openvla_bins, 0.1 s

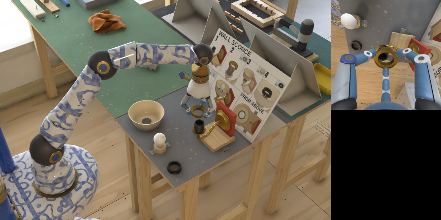R 123 0 1584, 1 73 69, 97 -17 17, 52, tips 0 -33 146, 29 17 146, -30 17 146. Base. Camera 1266, 0 -73 -69

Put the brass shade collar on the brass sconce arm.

129 134 129 128 126 126 66 128 128 128 128 128 128 128 128 128 128 128 128
